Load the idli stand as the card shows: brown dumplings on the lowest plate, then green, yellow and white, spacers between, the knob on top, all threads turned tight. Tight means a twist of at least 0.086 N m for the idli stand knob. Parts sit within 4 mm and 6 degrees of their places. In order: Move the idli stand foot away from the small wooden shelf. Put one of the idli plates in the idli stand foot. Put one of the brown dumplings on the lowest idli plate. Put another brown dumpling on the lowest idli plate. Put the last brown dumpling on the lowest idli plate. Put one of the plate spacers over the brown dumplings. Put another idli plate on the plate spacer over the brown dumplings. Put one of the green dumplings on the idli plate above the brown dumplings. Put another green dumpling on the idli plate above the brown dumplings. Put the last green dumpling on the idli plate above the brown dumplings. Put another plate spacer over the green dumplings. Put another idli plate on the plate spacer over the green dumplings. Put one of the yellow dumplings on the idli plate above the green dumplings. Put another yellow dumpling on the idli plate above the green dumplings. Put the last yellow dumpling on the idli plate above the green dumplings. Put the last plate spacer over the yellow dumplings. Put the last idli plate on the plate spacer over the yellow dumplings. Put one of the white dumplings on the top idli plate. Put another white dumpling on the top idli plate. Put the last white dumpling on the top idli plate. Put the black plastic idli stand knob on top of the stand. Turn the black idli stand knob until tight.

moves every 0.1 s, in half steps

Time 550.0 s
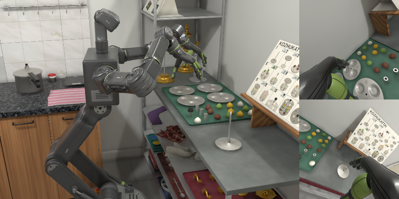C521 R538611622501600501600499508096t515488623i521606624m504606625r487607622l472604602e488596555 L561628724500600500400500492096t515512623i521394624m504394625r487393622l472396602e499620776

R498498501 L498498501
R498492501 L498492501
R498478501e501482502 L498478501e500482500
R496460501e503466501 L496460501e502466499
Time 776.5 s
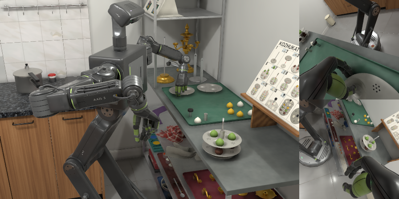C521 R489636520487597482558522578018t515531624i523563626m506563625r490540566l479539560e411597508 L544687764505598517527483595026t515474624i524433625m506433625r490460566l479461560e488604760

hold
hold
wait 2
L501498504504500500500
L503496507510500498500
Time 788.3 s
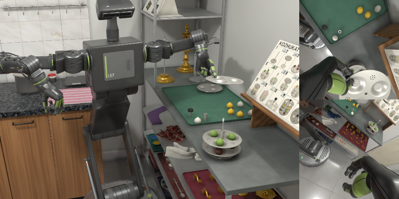C521 R391636582478597496596522516018t515531624i523563626m506563625r490540566l479539560e327597627 L574619636537536414515407467000t517457622i523445625m508445624r490457556l478458551e571598737

L480554405498484501500
L479554407498484501500
L480554409499486498500e526538378
L479552414499488498500
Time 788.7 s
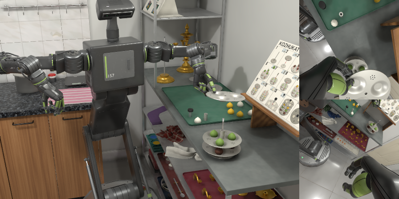C521 R391636582478597496596522516018t515531624i523563626m506563625r490540566l479539560e327597627 L570632615546536419519407469000t517457622i523445625m508445624r490457556l478458551e580606710

L480548422497488499500
L485538439498490501500
L489524461500494500500
L496508484499496498500
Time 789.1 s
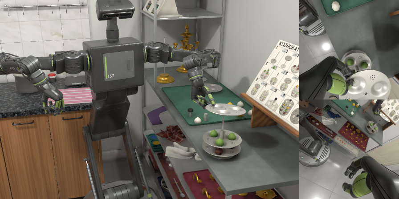C521 R391636581478597496596522516018t515531624i523563626m506563625r490540566l479539560e327597627 L566640601551536422521407470000t517457622i523445625m508445624r490457556l478458551e580612693

L499502498
hold
hold
hold
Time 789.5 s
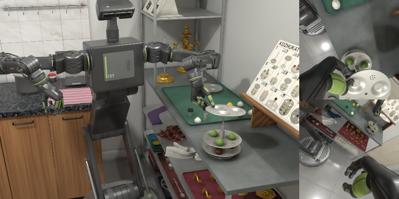C521 R391636582478597496596522516018t515531624i523563626m506563625r490540566l479539560e327597627 L566641601552536422520407471000t517457622i523445625m508445624r490457556l478458551e580612692

hold
L500496504
L500496506498500501500
hold
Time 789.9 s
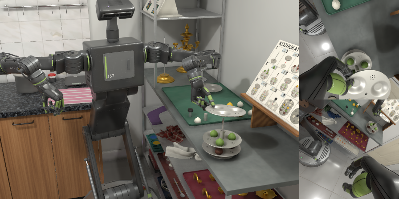C521 R391636581478597496596522516018t515531624i523563626m506563625r490540566l479539560e327597627 L566641601551536422521407471000t517457622i523445625m508445624r490457556l478458551e580612693

hold
hold
hold
L497502503505500496500
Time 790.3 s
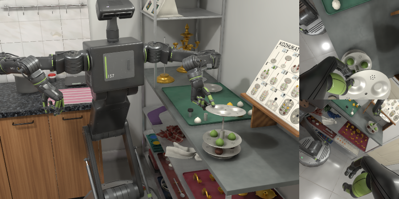C521 R391636581478597496596522516018t515531624i523563626m506563625r490540566l479539560e327597627 L567641601551536422521407471000t517457622i523445625m508445624r490457556l478458551e580612693

L495506504512500493500
L493512503516502492500
L493518503517502494500
L495524504511500496500
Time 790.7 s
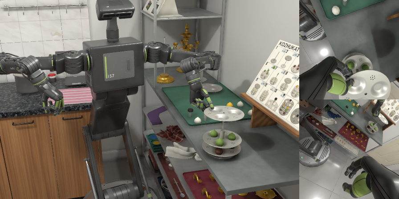C521 R391636581478597496596522516018t515531624i523563626m506563625r490540566l479539560e327597627 L565644602552542426516410461000t517457622i523445625m508445624r490457556l478458551e579613688

L498522505
L500520504
L501516504
L501510502
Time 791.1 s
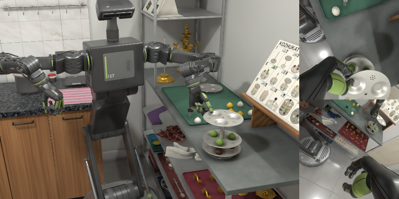C521 R391636582478597496596522516018t515531624i523563626m506563625r490540566l479539560e327597627 L565649602553543427516410459000t517457622i523445625m508445624r490457556l478458551e579615687

L500504500
L499502498
L499502498
L499502498
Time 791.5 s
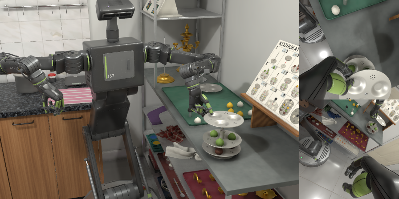C521 R391636581478597496596522516018t515531624i523563626m506563625r490540566l479539560e327597627 L565650601553543427516410459000t517457622i523445625m508446624r490457556l478458551e579615687

L501502497
hold
L501502497
L502504499
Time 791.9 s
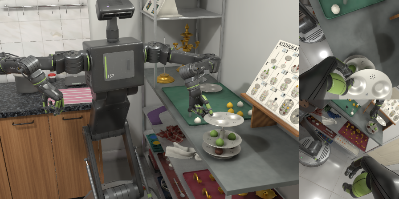C521 R391636582478597496596522516018t515531624i523563626m506563625r490540566l479539560e327597627 L565651601553543427516410459000t517457622i523445625m508446624r490457556l478458551e578616687

L501506504
hold
hold
hold
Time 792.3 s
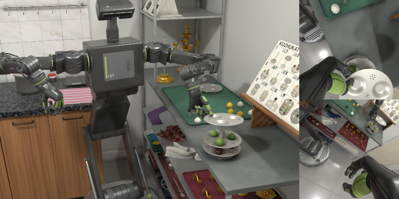C521 R391636581478597496596522516018t515531624i523563626m506563625r490540566l479539560e327597627 L565652601553543427516410459000t517457622i523445625m508446624r490457556l478458551e578616687

L502486499506500500500
L501474497513502501500
L502470495515502501500
L502472495515502501500t502478489m498511494
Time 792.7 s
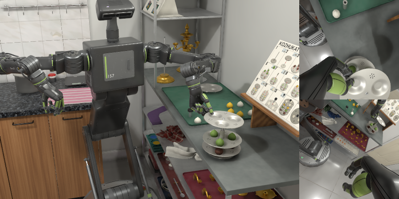C521 R391636582478597496596522516018t515531624i523563626m506563625r490540566l479539560e327597627 L565650601552548429516413453000t517457622i523445625m508446624r490457556l478458551e578614683

L501480497
hold
hold
hold
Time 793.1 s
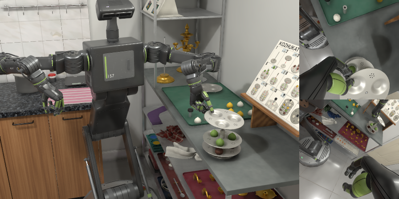C521 R391636581478597496596522516018t515531624i523563626m506563625r490540566l479539560e327597627 L565647600552552432516416448000t517457622i523445625m507446624r490457556l478458551e578613681

L501502504493502494500
L500506506487504490500
L501508508487504490500
L501508508487504490500
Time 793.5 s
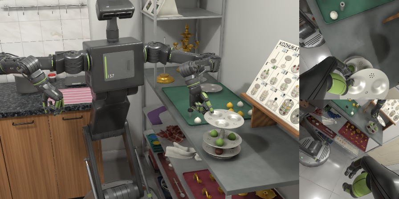C521 R391636581478597496596522516018t515531624i523563626m506563625r490540566l479539560e327597627 L565648601553546429511413452000t517457622i523445625m507446624r490457556l478458551e578614684

L502512506
L501516504
L500512500
L500504496
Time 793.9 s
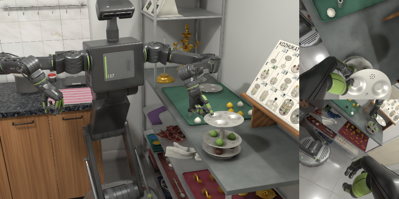C521 R391636582478597496596522516018t515531624i523563626m506563625r490540566l479539560e327597627 L566651602553541426508411455000t517457622i523445625m507446624r490457556l478458551e578615686

L502498493
hold
L502496495
L502496495
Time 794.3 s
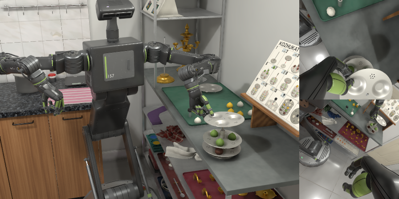C521 R391636582478597496596522516018t515531624i523563626m506563625r490540566l479539560e327597627 L566651600553541426508411455000t517457622i523445625m507446624r490457556l478458551e578616685

L499498496
L495498498
L494498502
L498498505
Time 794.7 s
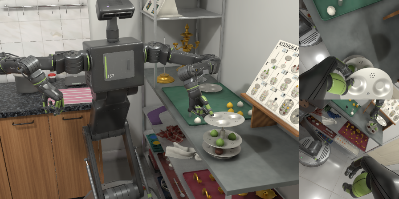C521 R391636582478597496596522516018t515531624i523563626m506563625r490540566l479539560e327597627 L565651600553541426508411456000t517457622i523445625m507446624r490457556l478458551e578616684

L498498507
hold
L500498506t501478489i498513494m498510495
L500498506
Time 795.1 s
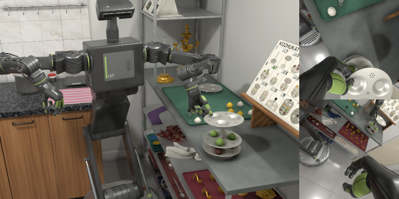C521 R391636582478597496596522516018t515531624i523563626m506563625r490540566l479539560e327597627 L565651601553542426508411455000t517457622i524445625m507446624r490457556l478458551e578616685

L502498506
Li497512495m499508496
L503498501
L501498497
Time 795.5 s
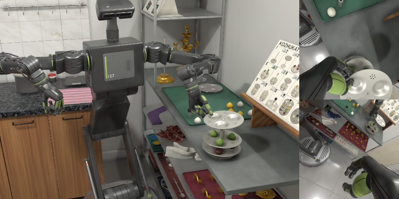C521 R391636581478597496596522516018t515531624i523563626m506563625r490540566l479539560e327597627 L565651601553541426508411456000t517457622i525445625m506446624r490457556l478458551e578616686

L500498496
L502498495
L502498495
L502498495
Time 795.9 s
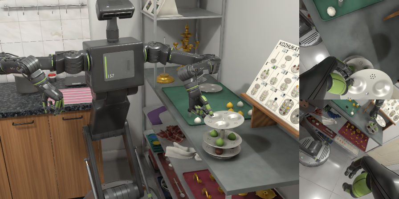C521 R391636582478597496596522516018t515531624i523563626m506563625r490540566l479539560e327597627 L565651600553542426508411455000t517457622i525445625m505447624r490457556l478458551e578616685

L502502499
L501504504
L500504504
hold
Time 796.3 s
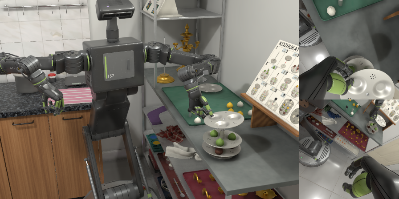C521 R391636582478597496596522516018t515531624i523563626m506563625r490540566l479539560e327597627 L565652601553541426508411456000t517456622i525445625m505447624r490457556l478458551e578616685

hold
hold
L502486499501502508500
L504474499502504516500
